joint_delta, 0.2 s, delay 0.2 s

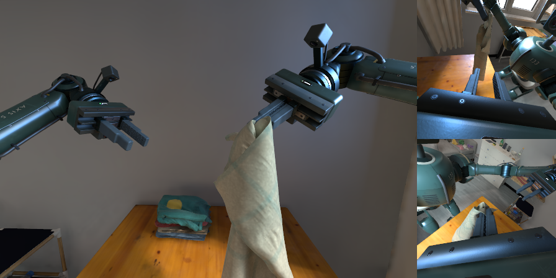R joints 132 39 -102 77 -5 87 -98, 393 -77 1234, -34 80 -49, 64 58 50, 2. L joints 107 37 -70 61 -26 105 -60, 452 143 1201, -38 -79 -47, -90 43 1, 30. Torso joints 278. Base. Head 0 10. Camera 122 0 1264, 98 0 -18, 0 -100 0

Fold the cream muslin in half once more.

R500500500500500501500501 L486493512532519451520496 B500500500
